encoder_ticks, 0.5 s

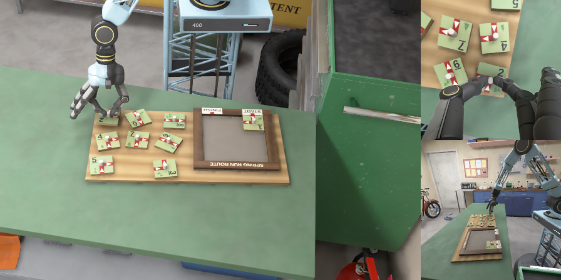R joints 17 32 -30 117 53 32 1, 562 -386 60, 27 -2 -96, 4 -100 3, 8, tips 0 -18 175, 30 110 169, 0 14 178, -30 112 167. Torso joints 549. Base. Camera 1871 -282 1320, -67 13 -73, 11 99 7
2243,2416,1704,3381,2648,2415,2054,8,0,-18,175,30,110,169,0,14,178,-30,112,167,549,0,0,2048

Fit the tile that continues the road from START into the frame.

2095,2360,1627,3439,2606,2376,2286,0,0,-14,174,30,102,173,0,7,175,-30,98,175,549,0,0,2048
